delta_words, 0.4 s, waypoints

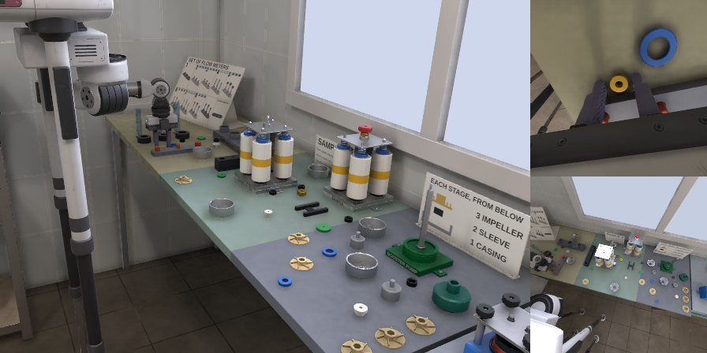R -368 572 1740, 1 100 0, 88 -1 48, 35. Base. Camera 588, 1 36 93, 100 -4 0

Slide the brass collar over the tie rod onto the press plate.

R down 3 close 15
